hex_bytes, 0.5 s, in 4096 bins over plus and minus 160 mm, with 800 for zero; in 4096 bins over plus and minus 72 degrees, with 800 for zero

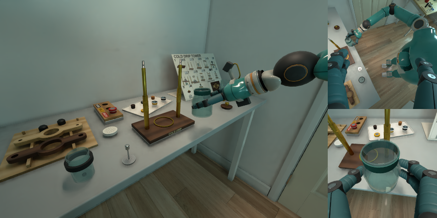R 135 166 427, -61 54 58, 69 0 72, 63, tips 0 -42 145, 12 38 146, -12 38 147. L -125 -330 164, 69 72 -6, 9 -17 -98, 126, tips 0 75 145, 12 -74 147, -12 -74 147. Base. Head -9 24. Camera 1051, 0 41 91, 100 0 0

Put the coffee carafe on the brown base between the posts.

96651BBE86F086289A9E6800800800800800800800800800800800800800800800000800800800800800800800800800800800800800800
